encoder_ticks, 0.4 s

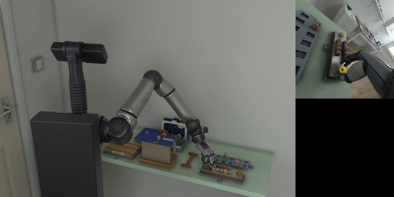R joints 134 19 -51 108 -26 -30 113, 234 -537 43, 1 -1 -100, -75 -66 0, 26, tips 13 18 105, 21 56 106, 5 58 105, -9 36 46. Torso joints 706. Base. Camera -1167 -472 917, 92 14 -36, 15 -99 -1
3569,2269,1471,3277,1753,1712,3333,26,13,18,105,21,56,106,5,58,105,-9,36,46,706,0,0,2048

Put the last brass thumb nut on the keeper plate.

3473,2205,1319,3461,1517,2387,3035,36,12,15,105,20,64,106,5,64,105,-9,34,55,706,0,0,2048
